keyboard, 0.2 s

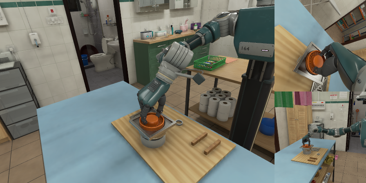R 21 323 432, -9 99 14, -83 1 -56, 26, tips 15 19 125, 15 74 125, 6 46 63, -11 43 56, -22 41 51. Base. Camera 434, -4 45 89, 100 9 0

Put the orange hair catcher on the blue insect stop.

> a1 f5 w1 x15
